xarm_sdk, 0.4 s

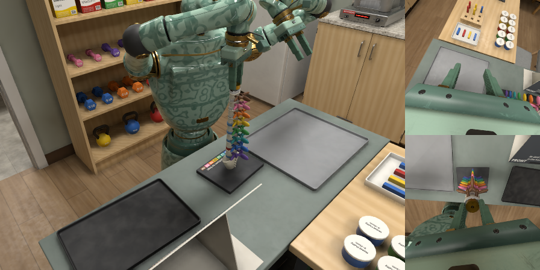R 507 -40 1102, 1 1 -100, 59 -81 0, 29. L 467 242 1134, 63 28 -73, 41 -91 0, 53. Base. Camera 1227 -463 1503, -75 32 -58, 40 91 -1
right.set_servo_cartesian([507.1, -40.3, 1101.9, -179.9, -0.6, 35.8])
right.set_gripper_position(224)
left.set_servo_cartesian([467.0, 242.3, 1133.9, 179.7, -43.4, 24.1])
left.set_gripper_position(407)
base.move(0.0, 0.0, 0.0)

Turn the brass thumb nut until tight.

right.set_servo_cartesian([506.9, -41.1, 1101.4, -179.5, -0.1, -19.1])
right.set_gripper_position(143)
left.set_servo_cartesian([467.2, 241.7, 1133.9, 179.8, -43.4, 24.0])
base.move(0.1, 0.1, 0.0)
